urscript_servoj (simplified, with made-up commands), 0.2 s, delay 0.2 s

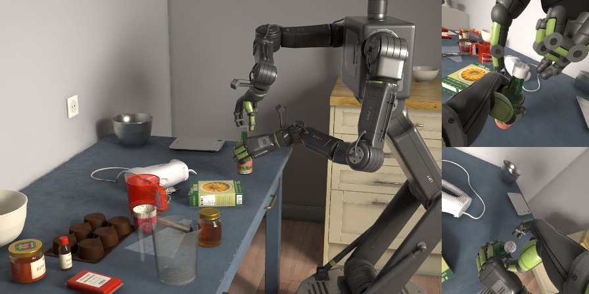R joints 90 0 -105 87 73 -108 151, 452 -8 202, -1 0 -100, 43 -90 0, 60, tips 15 9 124, 24 84 125, 6 84 125, -10 40 66, -21 40 59. L joints 11 16 -55 103 -38 -53 125, 471 -20 103, 52 -63 -57, -81 -57 -12, 29, tips 19 -20 124, 21 -61 125, 2 -67 125, -14 -70 121, -30 -63 109. Torso joints 454. Camera 588 2037 753, -2 -96 -29, -100 3 -1
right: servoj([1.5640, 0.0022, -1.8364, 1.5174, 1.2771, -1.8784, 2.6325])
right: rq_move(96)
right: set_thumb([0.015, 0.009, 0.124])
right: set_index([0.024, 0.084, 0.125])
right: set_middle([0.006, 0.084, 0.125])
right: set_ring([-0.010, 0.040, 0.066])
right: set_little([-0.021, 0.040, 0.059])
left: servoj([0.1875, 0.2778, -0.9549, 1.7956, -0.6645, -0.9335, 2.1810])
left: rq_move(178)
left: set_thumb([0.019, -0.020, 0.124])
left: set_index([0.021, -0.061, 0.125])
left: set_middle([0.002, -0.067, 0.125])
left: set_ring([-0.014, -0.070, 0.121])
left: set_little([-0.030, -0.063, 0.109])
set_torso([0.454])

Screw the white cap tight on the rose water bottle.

right: servoj([1.7029, -0.0059, -1.8748, 1.5415, 1.4138, -1.8462, 2.6328])
right: rq_move(95)
right: set_thumb([0.014, 0.009, 0.124])
right: set_ring([-0.010, 0.040, 0.065])
right: set_little([-0.021, 0.039, 0.060])
left: servoj([0.1897, 0.2792, -0.9550, 1.8060, -0.6545, -0.9438, 2.1701])
left: rq_move(217)
left: set_thumb([0.019, -0.062, 0.109])
left: set_index([0.020, -0.043, 0.118])
left: set_middle([0.003, -0.057, 0.121])
left: set_ring([-0.013, -0.065, 0.120])
left: set_little([-0.026, -0.058, 0.108])
set_torso([0.452])
